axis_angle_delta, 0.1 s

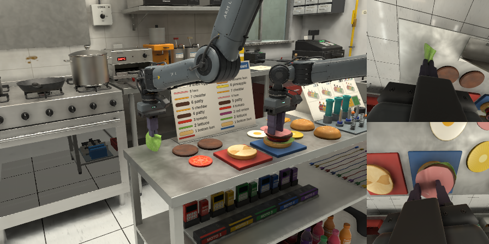R 276 -65 878, 0 1 -100, 15 -99 -1, 40. L 518 326 874, 0 0 -100, 1 -100 0, 3. Base. Camera -453 735 1246, 83 -46 -30, -50 -87 -3

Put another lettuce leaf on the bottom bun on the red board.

right position: 0.0 -0.1 0.0; gripper: 4.0
left position: -2.2 -2.2 2.6; rotation: -0.29 0.95 -0.15 0.1; gripper: 0.4
base: 0.0 0.0 0.0
